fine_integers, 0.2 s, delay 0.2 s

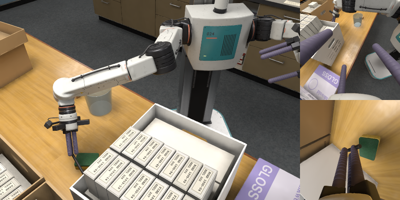R 608 -705 105, 58 4 -81, -66 -56 -50, 12. L 534 21 428, -21 -85 -48, -98 19 9, 116. Camera 1258 -449 919, -75 6 -66, 9 100 0
60840,-70491,10477,-24137,12648,-7461,1218,53442,2075,42775,14132,-16275,7335,11600

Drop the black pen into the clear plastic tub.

52609,-69076,16147,-27025,11253,-8031,0,53445,2118,42758,14136,-16272,7364,11600
